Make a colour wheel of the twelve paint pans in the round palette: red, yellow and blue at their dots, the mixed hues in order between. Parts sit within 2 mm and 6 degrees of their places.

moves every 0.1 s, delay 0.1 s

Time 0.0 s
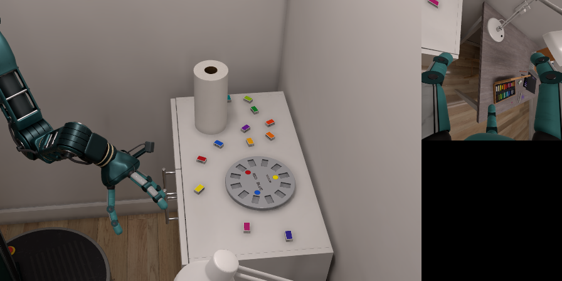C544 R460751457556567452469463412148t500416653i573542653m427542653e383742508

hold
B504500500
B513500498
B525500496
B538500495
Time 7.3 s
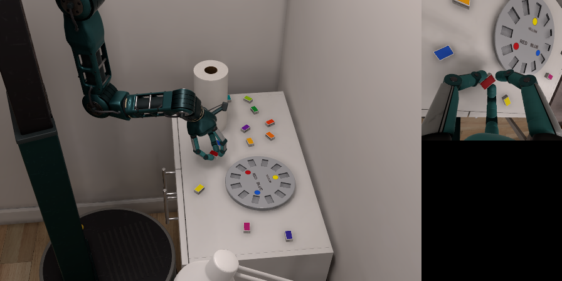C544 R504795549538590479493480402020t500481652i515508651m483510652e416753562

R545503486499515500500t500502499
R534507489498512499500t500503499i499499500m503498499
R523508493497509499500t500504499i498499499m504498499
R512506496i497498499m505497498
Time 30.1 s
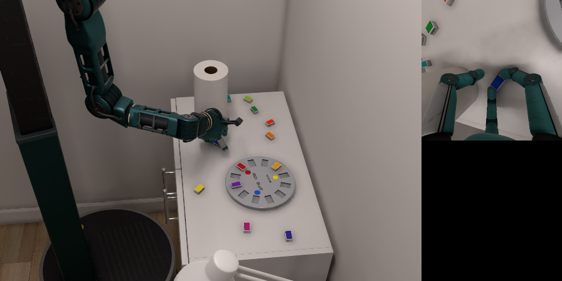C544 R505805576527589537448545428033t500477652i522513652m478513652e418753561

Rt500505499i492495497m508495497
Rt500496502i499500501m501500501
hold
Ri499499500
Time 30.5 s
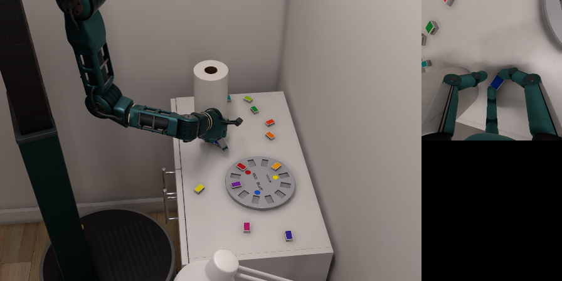C544 R505805576527589537448545428031t500479652i522513653m478513653e418753561

R500499500
R500492500i498499499m502499499
R501484499500501500500i497499499
R503484493499505500500m503498499
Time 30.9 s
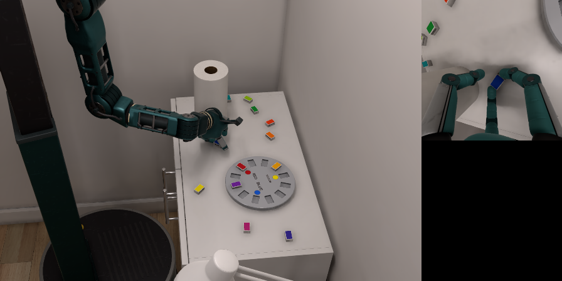C544 R505804576527589537448545428033t500476653i522513653m478513653e418753561

R506487487498510501500i497498499m503498499
R510489480497515501500
R513490475496517500500
R513491472496517499500i496498498m503498498
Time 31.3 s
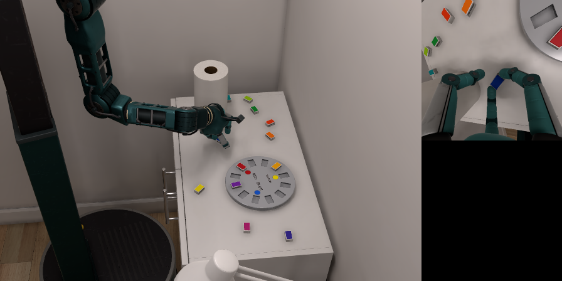C544 R509797569531591529436542436033t500476653i522513653m478513653e417753562

R513491471497518499500
R514492471498518499500m504498498
R515491471498518499500
R515491471499517498500i496498499
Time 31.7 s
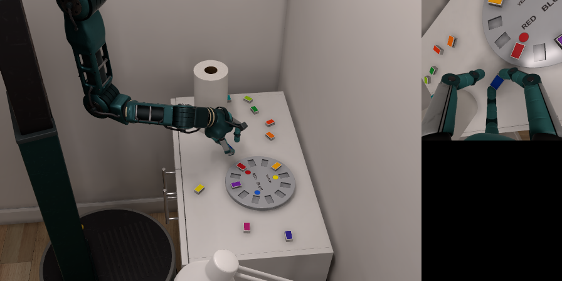C544 R514794558537591518423541451033t500476653i521512652m478513652e417753562

R515491470499517498500
R514491469499518498500m505497499
R514491469500518498500
R514496468501518498500i495497498
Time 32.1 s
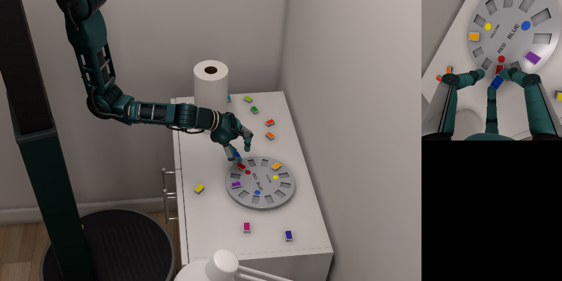C544 R522790543543590505413543474033t500476653i522512653m479512653e421753560

R514502466501518498500m505497498
R514508463501517499500
R514512460502517499500
R514513460502517499500
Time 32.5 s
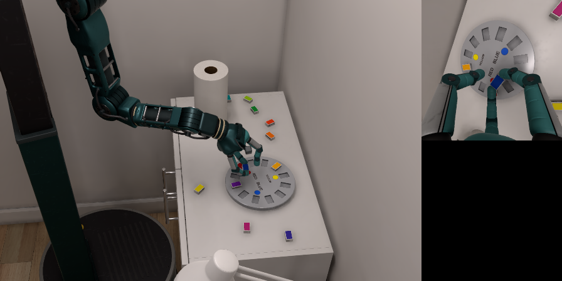C544 R528791527545589496411545498032t500476653i522512653m479512653e427752557

R514513463502515499500i494497498
R511511471502512500500
R507508481502509500500
R503504491
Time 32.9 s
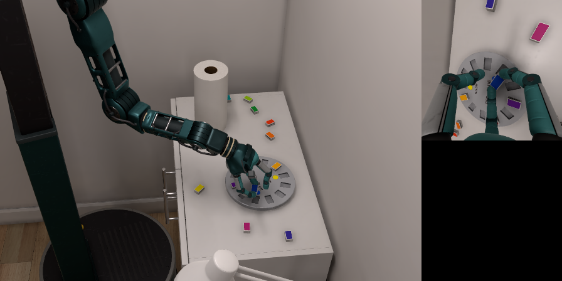C544 R533796514544589491412545517032t500476653i521512653m479512653e433750553

R501501497
hold
Ri494496498m506497498
R500501501i493496497m506497497
R500506501
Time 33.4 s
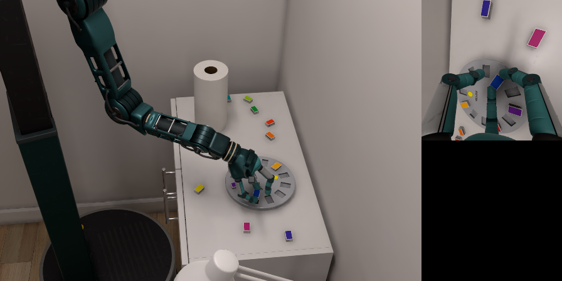C544 R534797511544589490413545521032t500476653i521512653m479512653e435750552

R499510500500501500500
R499509500
R500507500t500497500i496498498m504498498
Rt500494500i500500498m500500498
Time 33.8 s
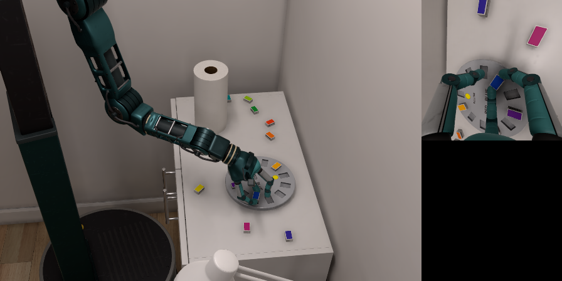C544 R534801511544589489413545521032t500476653i521512652m479512652e435750552

R500501500i501500498m500500498
Ri501501499m499500499
Ri501501499
Ri501501500m499501500
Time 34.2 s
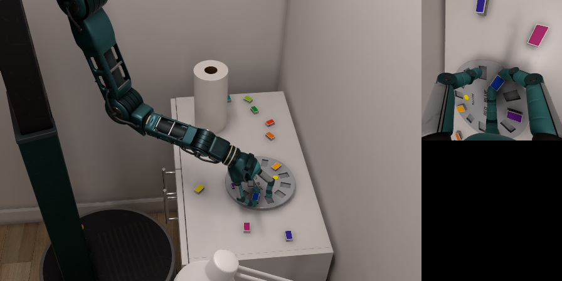C544 R534801511544589489413545521038t500470653i523513651m477513651e435750552

Ri502501501m498501501
Ri502501502m498501501
Ri502501501m498501501
hold
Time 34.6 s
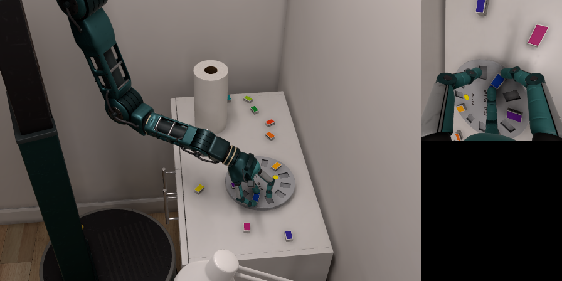C544 R534801511544589489413545521041t500470653i525514652m476514652e435750552

hold
R500491500
R500483500499499500500t500503500i498499501m501499501
R499483498496496503500t500506500i496498501m503498501
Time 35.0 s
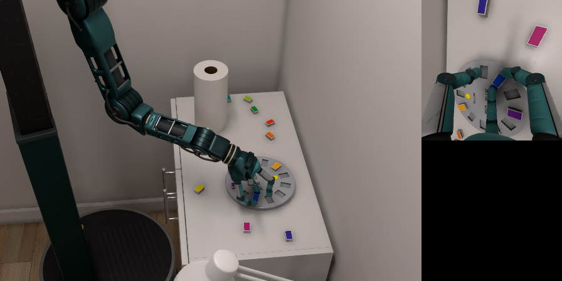C544 R534798511544589489413546521042t500471653i525515652m475514652e434750552

R498487496494492506500i496498500m504498500
R497488491492489509500t500503499i496498499m504498499
R495490488490487510500t500506498i492495497m508495497
R493492485490487511500t500501500i499499500m501499500
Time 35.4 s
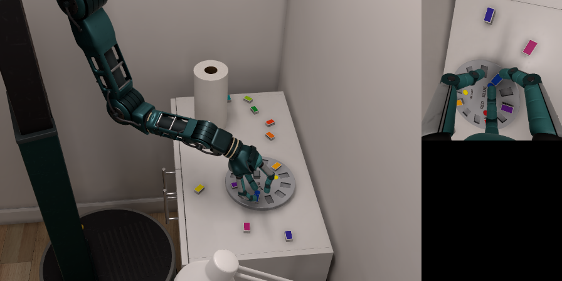C544 R532793508536592484407537502029t500477652i520511652m480512652e437749550

R492495485490488511500t500499501
R493497484490488512500
R492501484490488512500
R493503484490489513500
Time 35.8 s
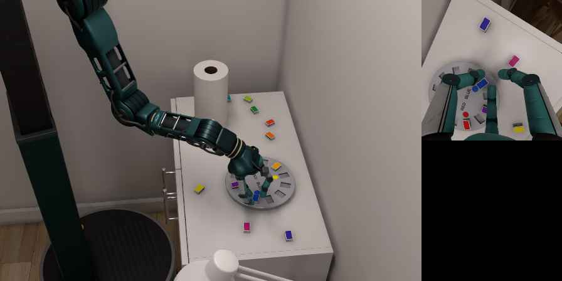C544 R529791502525594477404522483030t500477653i520512652m480512652e440748547

R493505485490489513500
R495506486490490513500
R495507486490490514500
R496508488491491513500
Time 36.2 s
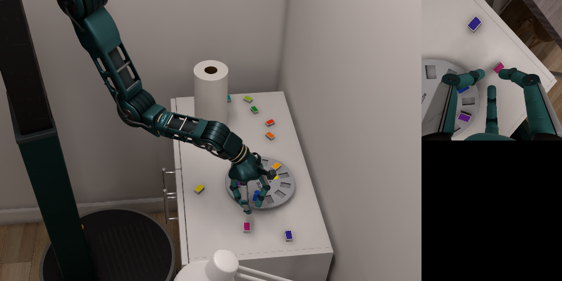C544 R526794495512593465406499466030t500476653i520512652m480512652e445745544

R497508489492493512500
R498507492493494510500
R500505495495496507500
R500503498498498504500
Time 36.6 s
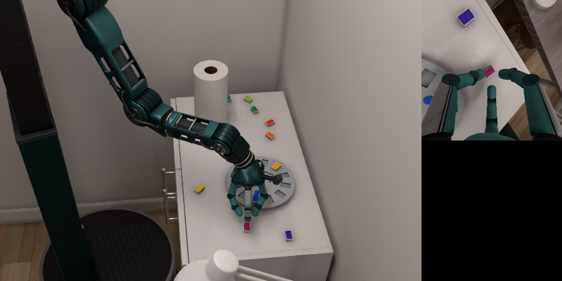C544 R524797490501590456412480458030t500476653i520512652m480512652e450743542

hold
hold
R499500500500500500500
R499502500
R499511495
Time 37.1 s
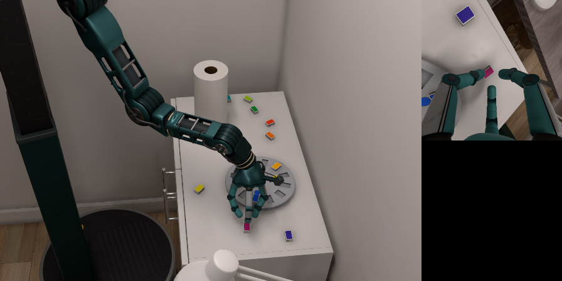C544 R524798490499589455413477457030t500476653i520512652m480512652e452742542

R499519491
R500519490
R501514492
R500508495
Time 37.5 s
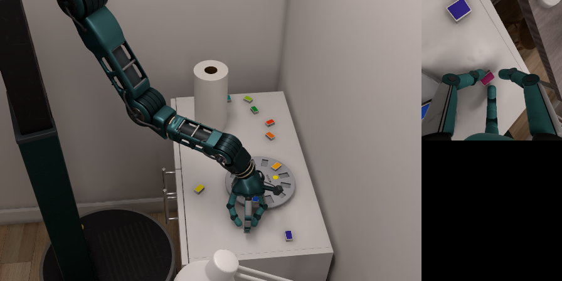C544 R524805486499589455413477457030t500476653i520512652m480512652e453741539

hold
hold
R500500501t500503500i498499500m502499500
Rt500505500i496498500m504498500
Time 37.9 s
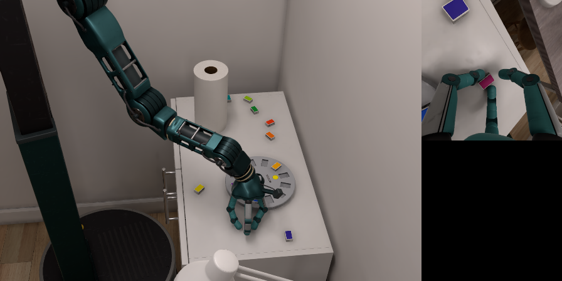C544 R524805486499589455412477457030t500477653i520512652m480512652e453740539

Rt500505500
R500500500t500502499i498499499m502499499
Rt500505498i494496497m506496497
Rt500507497i492495496m509495496
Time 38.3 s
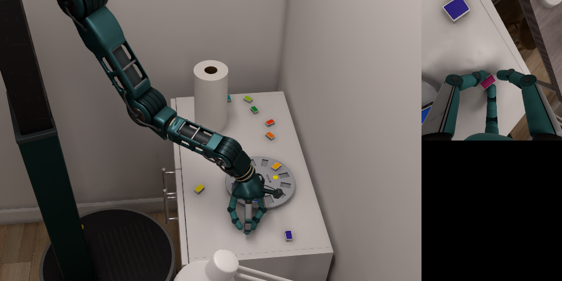C544 R524806486499589455413477457022t500481652i517510652m483510652e453740539

hold
Rm507496497
hold
hold
R500491500
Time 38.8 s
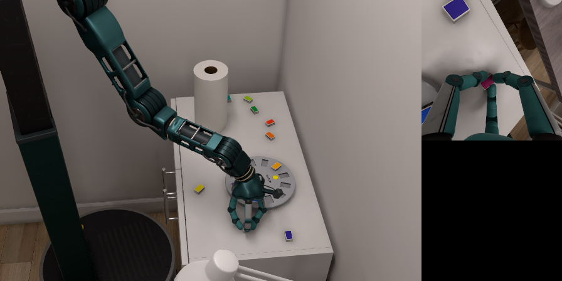C544 R524806486499589455413477457015t500482652i509505648m484509652e453740539

R500483500500499500500
R499481503501495499500
R498484505502490499500
R497485509502485498500
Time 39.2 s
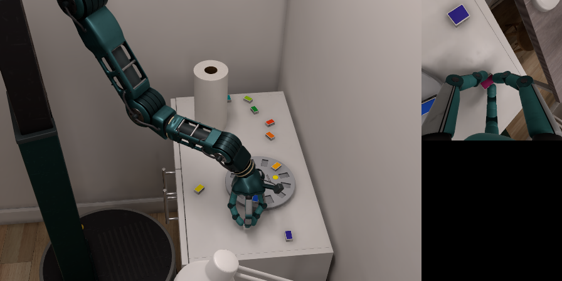C544 R524800486501589455414478454014t500482652i509505648m484509652e452741539

R496484512502483498500
R495485514502482498500
R496487515502482498500
R496490518501482498500
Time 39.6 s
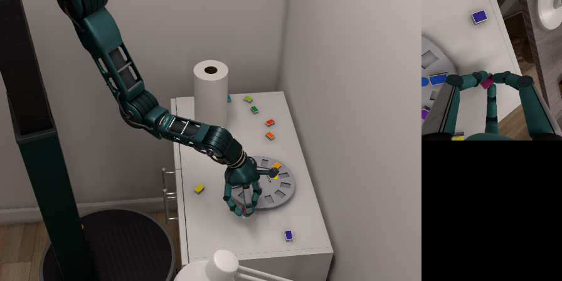C544 R522793492516590460429483432014t500482652i509505648m484509652e446744541

R497492520501482499500
R497495522500482499500
R497498524500482499500
R497501526499482499500
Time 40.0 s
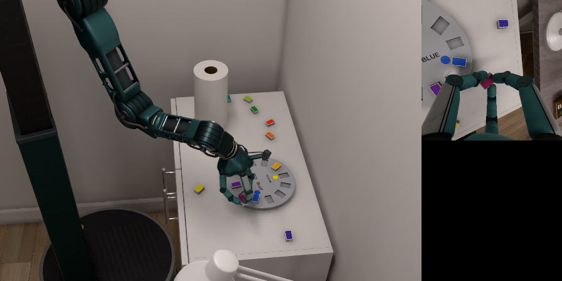C544 R521790501528590467449484415014t500482652i509505648m484509652e442746544

R497502526499482499500
R497504527499482500500
R497505528499482500500
R498506529498482501500
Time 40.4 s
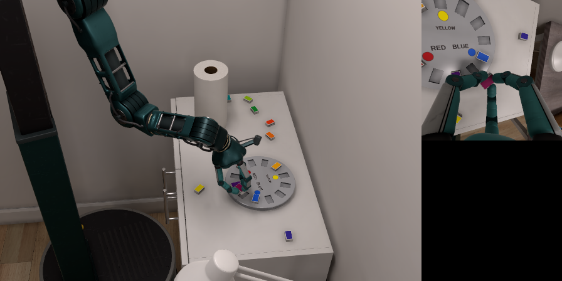C544 R520791513537589474474483405014t500482652i509505648m484509652e439748547

R498506529498482501500
R497508529498482501500
R497508529498482501500
R498508526498483501500
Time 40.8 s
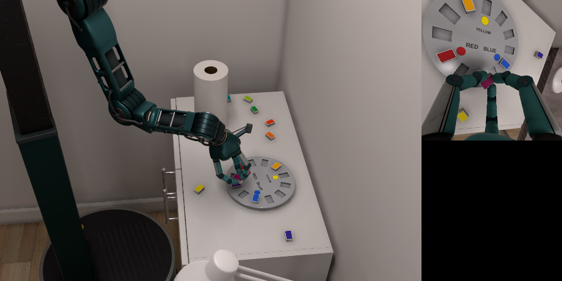C544 R519794526542589482500480402014t500482652i509505648m484509652e437749551

R499508523499485501500
R499508516499488501500
R499506510499491501500
R499503505499495501500
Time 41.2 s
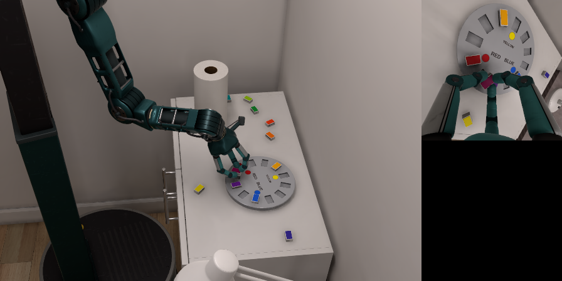C544 R519797534544589488520477405014t500482652i509505648m484509652e437749552

hold
hold
hold
hold
R500505500500499500500
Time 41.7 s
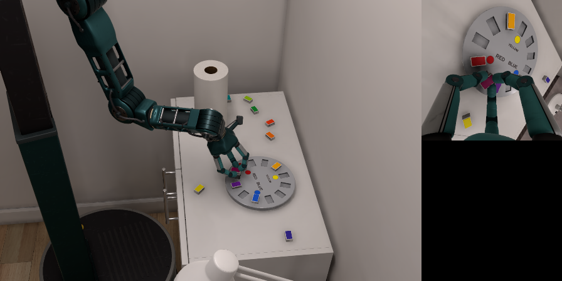C544 R518798535544589489523477405014t500482652i509505648m484509652e437749552

R500510500500498500500
R500510500
R500507500t500504498m505497498
R500504500t500501499m502499499
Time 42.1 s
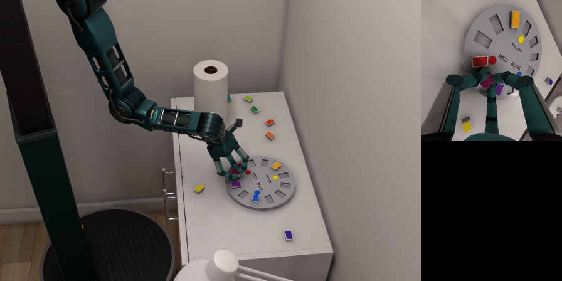C544 R519801535544589490525477406014t500482652i509505648m484509652e437749552

Rt500499500m499500500
Rt500499500i501501500m499501500
Rt500498500i502501500m499501500
Rt500497500i503502500m498501499
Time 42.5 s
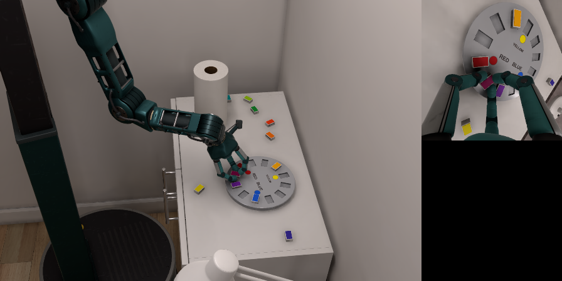C544 R518802535544589490525477406017t500481652i509505648m482510652e437749552

Rt500496500i503502500
Rm498501500
Rt500497501m500500501
Rt500497501
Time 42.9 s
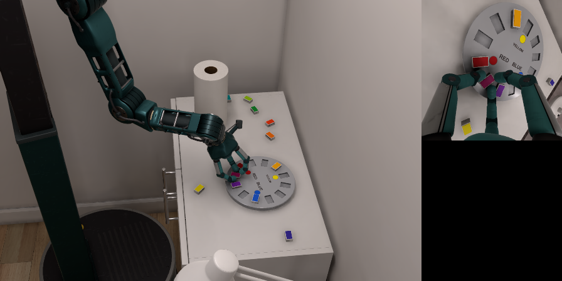C544 R518802535544589490525477406023t500478651i513507648m481511652e437749552

Rm501500500
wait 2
R500492500
R501483502500499500500t500494501i504502501m497502500
R508480511500494499500t500492501i510506503m493504501
R515483523500489499500t500494500i511506503
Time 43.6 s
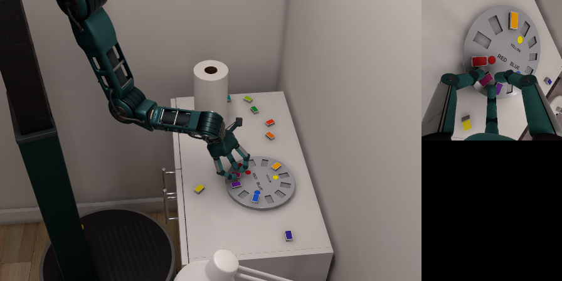C544 R519797536544589491526477406028t500474652i515508649m480512652e439749552

R521487534500485499500i509505503
R525490542499482499500i506503502
R526494546500481498500i503502501m499501500
R525498547500482497500
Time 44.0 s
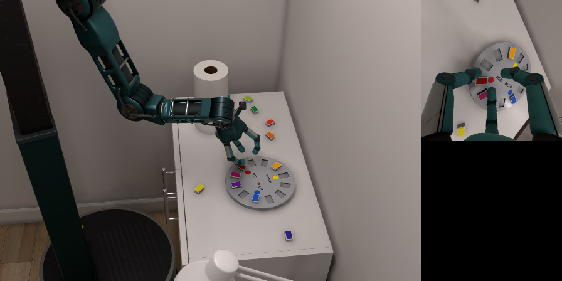C544 R527792549547588499544476413042t500469652i524514652m475515653e445747553

R523503546501482497500
R523507545501482497500
R523510541502483497500
R522511537502484497500
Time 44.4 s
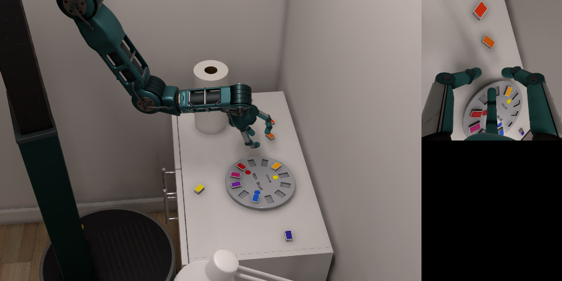C544 R538794572549586514566474430044t500469652i526515653m474515653e458742558

R518510527502487497500
R513508518501491497500
R506504508501495499500
R502500502
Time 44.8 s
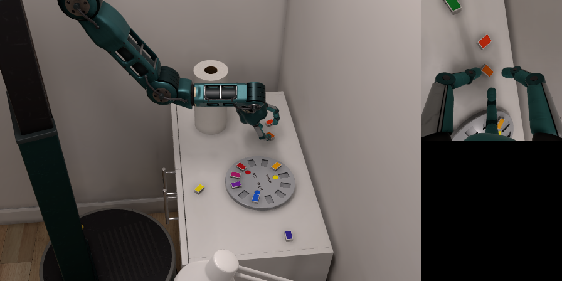C544 R545798582549584524576473441044t500469652i526515653m474515653e464738560

R500499500500500500500
hold
hold
R506510502500501500500
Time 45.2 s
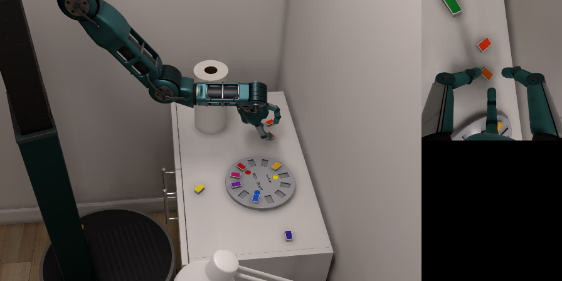C544 R545797583549584524577473442044t500469652i526515653m474515653e465737560

R511519505500502500500
R511518505
R508513504
R504507502
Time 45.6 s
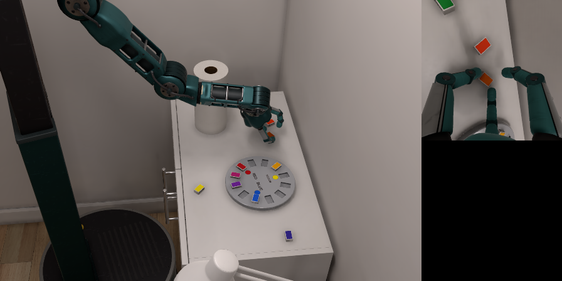C544 R549803584549584524576473440044t500469652i526515653m474515653e470734561

hold
hold
R500501500t500501501i498499500m503498500
R500501500t500504501i496497500m505497500
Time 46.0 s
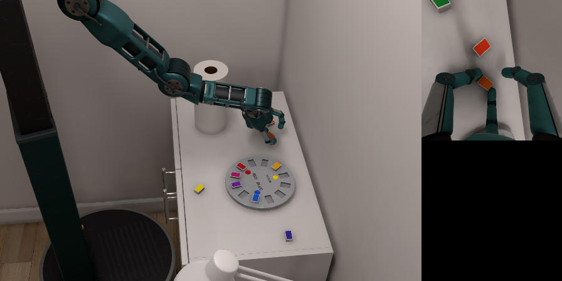C544 R550805585549584524576473440043t500470652i526515653m474515653e472732561

hold
Rt500502500i499499500m501499500
Rt500503499i496497498m505497498
Rt500507497i492495496m509495496
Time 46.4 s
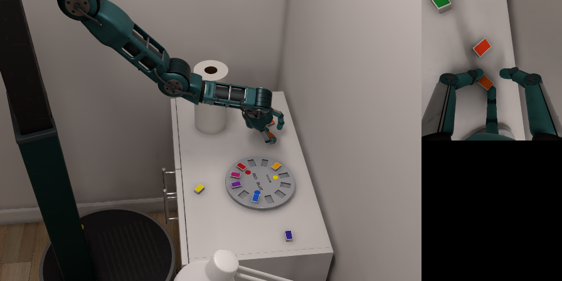C544 R550805585549584524576473440036t500473653i522513653m477513653e472732561

Rt500504498i495497498m506496497
Rt500503499i499499500m504498499
hold
hold
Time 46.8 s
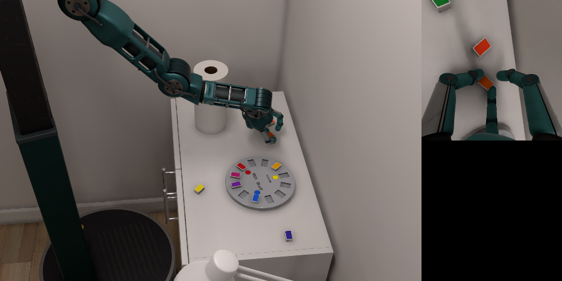C544 R550805585549584524576473440030t500474652i517510650m479512652e472732561

R500491500
R500483500500501500500
R500480497500506500500
R498481493500511501500
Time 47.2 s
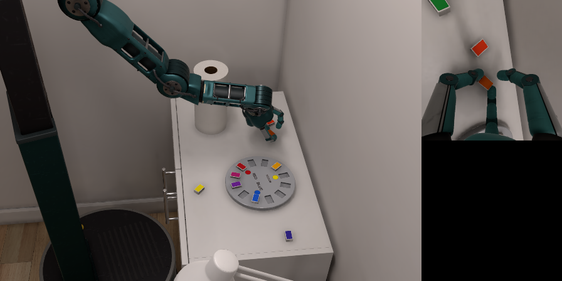C544 R550801584549584523575473439031t500474652i518510651m479512652e469734561

R497481486500516501500
R495483480499518501500
R494488475499519501500
R494493471500519501500
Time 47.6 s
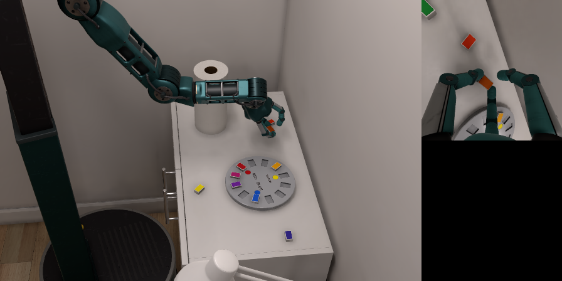C544 R549794579552585512561473426031t500474652i518510651m479512652e464738561

R494498468500519500500
R493501468500519500500
R493504467500519499500
R493506468500519499500
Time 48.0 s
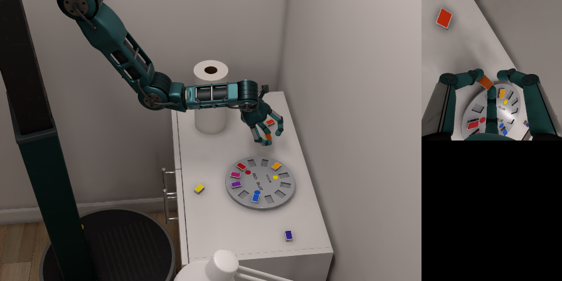C544 R545792564552585495535474410031t500474652i518510651m479512652e455743557

R494507470499518499500
R495508474499516499500
R496508481500513498500
R497507488500509498500
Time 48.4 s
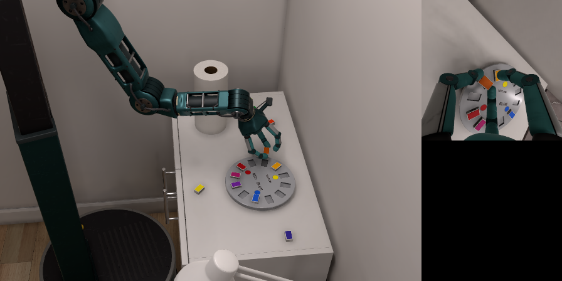C544 R543796551550585482511473404031t500474652i518510651m479512652e450745556

R499504494499505499500
hold
hold
hold
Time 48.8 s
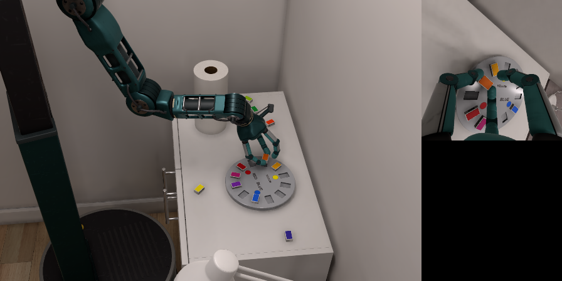C544 R543797549550584478505472404031t500474652i518510651m479512652e449746556

R500505501
R500510501
R500510500
R500507500t500502499m503498499
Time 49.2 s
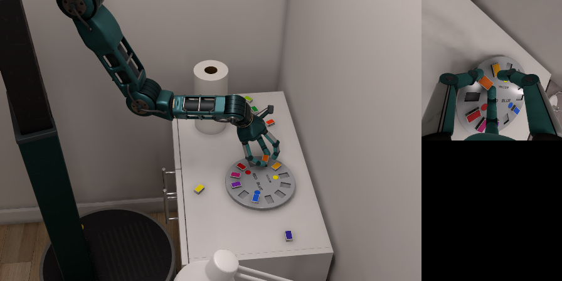C544 R543799549550584478505472404031t500474652i518510651m479512652e449746556

Rt500501500m501499500
Rt500499500m499500500
R500500500t500498500i501501500m499501500
Rt500498500i502501500m498501500
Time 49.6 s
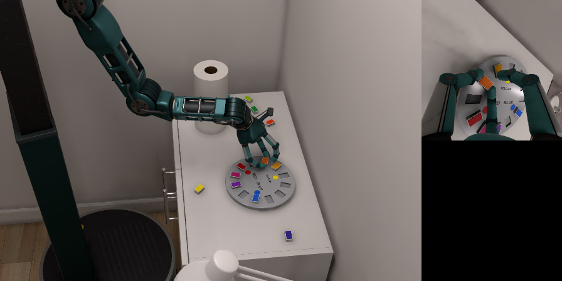C544 R543801549550584478505472404032t500474652i518510651m478513653e449746556

Rt500497500i503502500m498501500
Rt500496500i503502500
Rt500496500m498501499
Rt500496500
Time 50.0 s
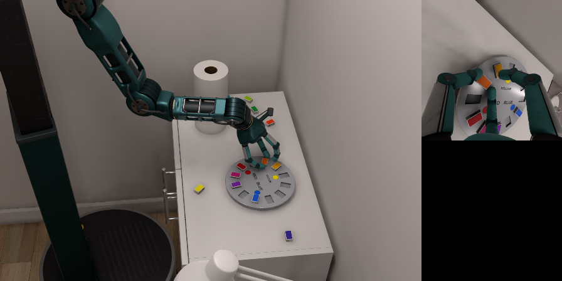C544 R543801549550584478505472404037t500471652i521512651m476514653e449746556

Rt500497501m499501500
Rt500497501
hold
Rt500497501
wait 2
R500492500
R500484502500499500500t500500501i501500502m503498500
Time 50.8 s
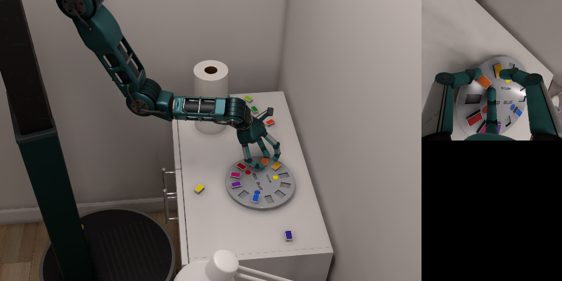C544 R543801549550584479505473404040t500469652i521512651m474515653e449746556

R502479512501495501500t500504500i500500502m504497500
R502481524501490503500t500505500
R503485534501485504500t500505500
R504490540501483503500t500502500i496498499m503498499
